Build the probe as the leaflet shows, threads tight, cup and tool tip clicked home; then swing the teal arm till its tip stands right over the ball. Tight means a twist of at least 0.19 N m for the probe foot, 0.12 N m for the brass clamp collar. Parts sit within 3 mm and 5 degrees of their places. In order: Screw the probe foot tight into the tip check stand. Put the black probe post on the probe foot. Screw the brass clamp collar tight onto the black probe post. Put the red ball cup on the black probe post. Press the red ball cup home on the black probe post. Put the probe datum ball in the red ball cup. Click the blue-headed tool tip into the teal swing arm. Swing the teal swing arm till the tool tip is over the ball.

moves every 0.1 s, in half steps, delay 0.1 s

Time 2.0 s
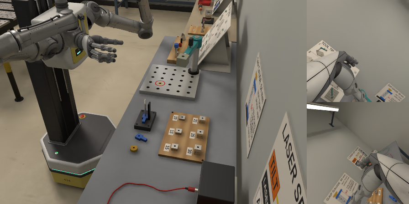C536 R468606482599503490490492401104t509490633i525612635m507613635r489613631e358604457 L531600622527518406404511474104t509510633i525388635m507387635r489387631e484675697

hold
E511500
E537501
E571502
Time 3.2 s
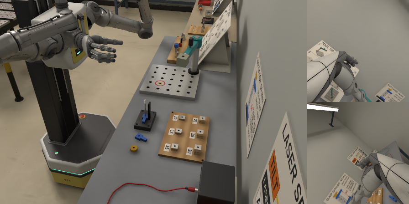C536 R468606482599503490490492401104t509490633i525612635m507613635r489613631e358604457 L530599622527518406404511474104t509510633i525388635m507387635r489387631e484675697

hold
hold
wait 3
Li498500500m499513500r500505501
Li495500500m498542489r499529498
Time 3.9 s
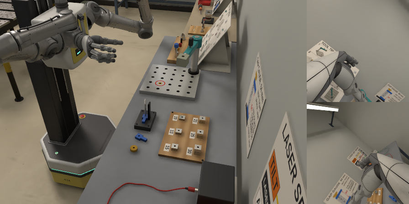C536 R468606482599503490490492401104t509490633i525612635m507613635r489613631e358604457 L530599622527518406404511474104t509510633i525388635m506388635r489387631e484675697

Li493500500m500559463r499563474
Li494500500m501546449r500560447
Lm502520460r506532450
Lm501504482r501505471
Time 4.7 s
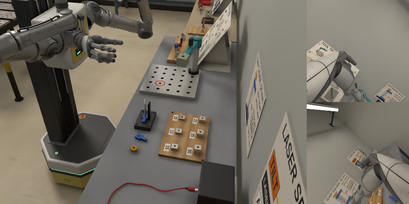C536 R468606482599503490490492401104t509490633i525612635m507613635r489613631e358604457 L530599622527518406404511474073t509510633i517388634m507453581r489457573e484675697

hold
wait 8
L501510512502498502500t501496500i500506501
L502524524504496502500t501493501i500510501
L505542540508494504500t501491501i499511501
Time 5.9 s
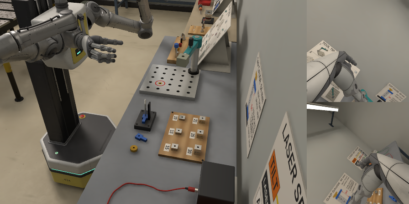C536 R468606482599503490490492401104t509490633i525612635m507613635r489613631e358604457 L531600622528519406404510474071t509509633i517390635m507453581r489457571e484675698

L511558553513492509500t502490500i500510500
L512568561519490513500t502490500i500510497
L512572565523486515500t502490497i500510494
L512572565525484516500t502491494i500504496
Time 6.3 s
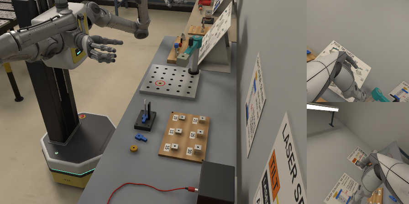C536 R468606482599503490490492401104t509490633i525612635m507613635r489613631e358604457 L533615634532532411405506468048t511495634i516407634m507453581r489457571e476680707

L514572565527484518500t501495496i500503496
L514572563527484520500t501497498i500501500
L512568561527482520500t500494500i500508498m500500498r500500499
L512568559527482518500t500500499i500501499m500500499r499500500
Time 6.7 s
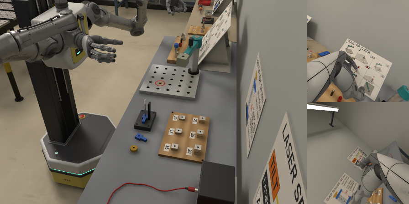C536 R468606482599503490490492401104t509490633i525612635m507613635r489613631e358604457 L537631649537552423409501458038t513487629i516412630m507453581r489457571e468680718

L514568557529482518500t500498500i500502500r499500500
L514570559529484518500t500493498i501506499m500500498r500500498
L514572561527484518500t500501499i500498500m500500501r501500500
L514574563525484518500
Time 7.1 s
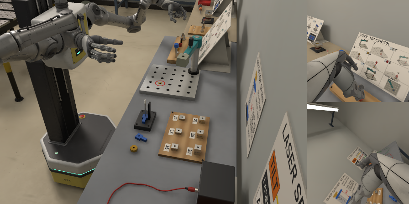C536 R468606482599503490490492401104t509490633i525612635m507613635r489613631e358604457 L540645660537569438415499448032t514483628i517417629m507453579r489456570e462678725

L514574563525484516500
L514570561521486513500r500500501
L513564555517490511500
L509548541512492507500
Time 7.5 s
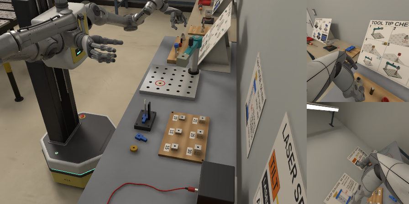C536 R468606482599503490490492401104t509490633i525612635m507613635r489613631e358604457 L544664676534583456422499438037t513486628i516413629m506453580r490457571e456677730

L506532526506494504500
L501514514504498502500
L498502504
L498498500
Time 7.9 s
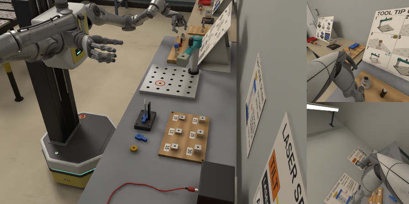C536 R468606482599503490490492401104t509490633i525612635m507613635r489613631e358604457 L545670681532586461423500436037t513486628i516413629m506453580r489457571e453678732

hold
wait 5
L496496500
hold
hold
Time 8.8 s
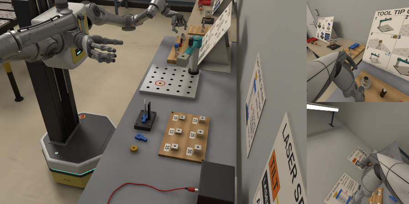C536 R468606482599503490490492401104t509490633i525612635m507613635r489613631e358604457 L545670681532586461423500436037t513486628i516413629m506453580r489457571e453678732

hold
L500504496t501496496i500503497
L505512490t501495494i500505495
L507520488
L507524486i500504498e500510494
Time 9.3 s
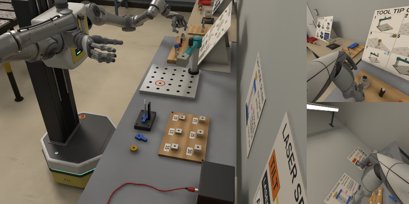C536 R468606482599503490490492401104t509490633i525612635m507613635r489613631e358604457 L545672680532586461423500436031t514482623i516417625m506453580r489457571e454679731

L507528484t500499500i500504500
L509526485t500498500i500505500
L507522486t501497500i501505500
L505516490t501496500i501506500
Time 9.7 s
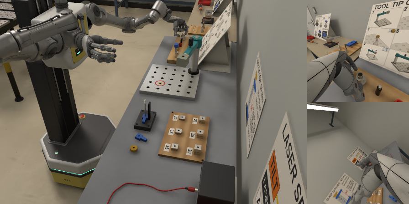C536 R468606482599503490490492401104t509490633i525612635m507613635r489613631e358604457 L548678676532586461423500436027t515480622i517422624m506453580r489457571e454682730

L502508496i501505500
L500502500498500498500t501496500i501505500
Lt501496500i501505500
Lt501496500i500505500
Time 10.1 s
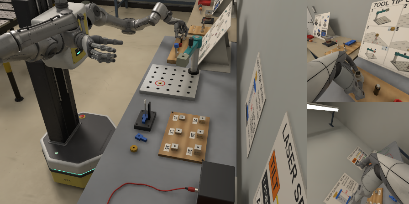C536 R468606482599503490490492401104t509490633i525612635m507613635r489613631e358604457 L548680675533586461423500436019t515476622i518429624m507453580r489457571e454683728

Lt501496500i500505500
L498498500t501496500i500505500
Lt500499500i500501499
Lt500495499i501506497m500500499r500500499
Lt501489497i502512494m500500496r500500497
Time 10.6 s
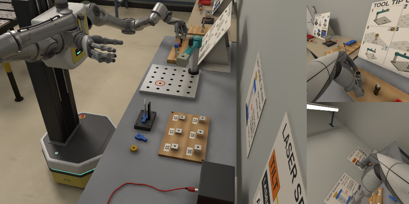C536 R468606482599503490490492401104t509490633i525612635m507613635r489613631e358604457 L548679675533586461423500436013t516472622i518432624m507453580r489457571e454683728

Lt501484495i503517492
Lt501484496i503515493m500500497r500500497
Lt501483496i503516493m500500497r500500497
L498494500t501484496m500500497r500500497
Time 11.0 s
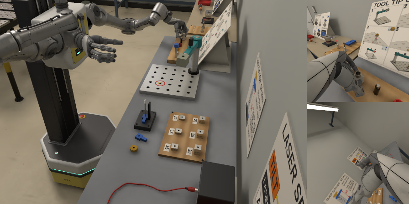C536 R468606482599503490490492401104t509490633i525612635m507613635r489613631e358604457 L548680675533586460423500436011t516471622i519435623m507453576r489456568e454683728

L498482500t501484495m500500497r500500497
L498466500t501484495m500500497r500499497
L498452500t501484495m500500497r500499497
L496442500t501484495m500500497r500499497
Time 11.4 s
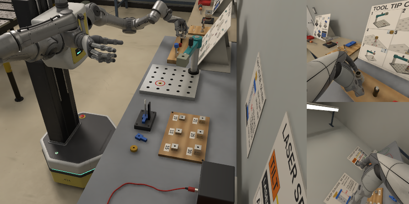C536 R468606482599503490490492401104t509490633i525612635m507613635r489613631e358604457 L548675675533586460423500436011t516471622i519434624m507453572r489456564e455682728

L494430494500502500500t501484495m500500497
L493422484500506500500t501484495m500499498r500499498
L492426473500508500500t501484495m500499498e539454492
L488434463502510500500t501484495m500499499r499498499e539454490
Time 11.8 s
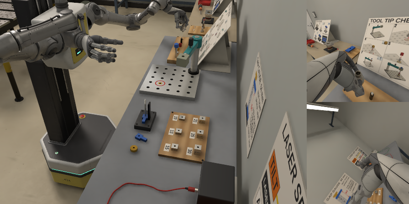C536 R468606482599503490490492401104t509490633i525612635m507613635r489613631e358604457 L548661673532586460422500438011t516471622i519434624m507452568r489455561e462675728

L485444451500510500500t501484495e534446494
L482452439500512500500t501484495e526430508
L478460431500512500500t501484495e528434500
L475468420498514500500t501484495e533444486
